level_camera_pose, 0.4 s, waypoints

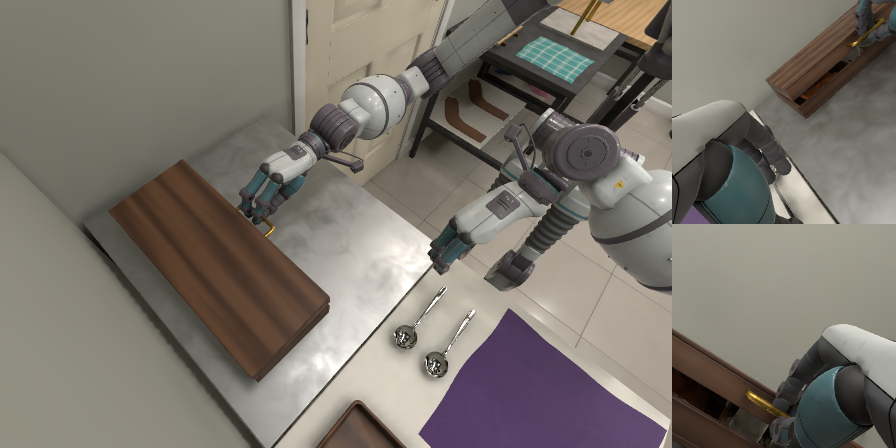R -111 585 404, -49 70 -52, -47 -72 -51, 1, tips 22 48 152, 30 70 154, 6 70 154. L 267 547 314, -6 100 -4, 83 7 55, 50, tips 21 -23 153, 30 -93 155, 6 -94 154. Base. Camera 674, 7 83 55, 100 -8 0
R472646351451570448453428449001t500500500i500500500m500500500 L567637328494600496583507555050t500500500i500500500m500500500 B500500500

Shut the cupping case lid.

R473649352451570448453428448000t499505499i500496499m500497498 L567637329494600496583508555050
